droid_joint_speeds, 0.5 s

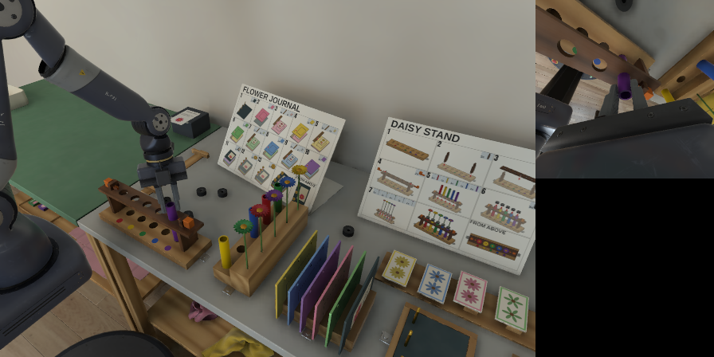R joints 18 32 108 -18 48 124, 368 -155 138, -16 -19 -97, 78 -63 0, 23. Torso joints 548. Base. Camera -54 -744 727, 66 45 -60, 55 -84 -2

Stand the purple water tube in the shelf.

[0.00, 0.04, 0.01, -0.01, -0.04, 0.02, 0.82, 0.000, 0.000, 0.000, 0.000]
